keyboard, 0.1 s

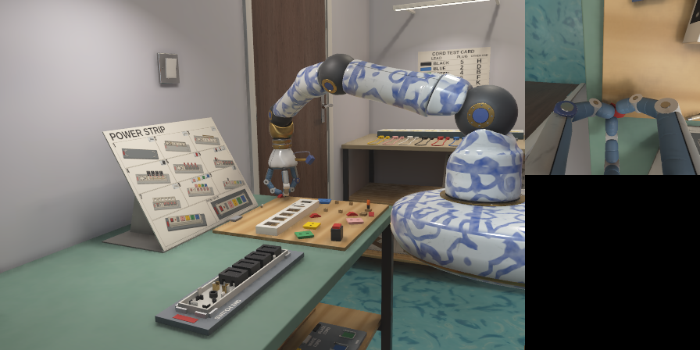R 53 333 1405, 1 100 0, -82 0 -57, 8, tips 0 -6 131, 14 6 132, -14 6 132. Base. Camera 348, -1 19 98, 100 4 0

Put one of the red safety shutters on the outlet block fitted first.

> r9 x8
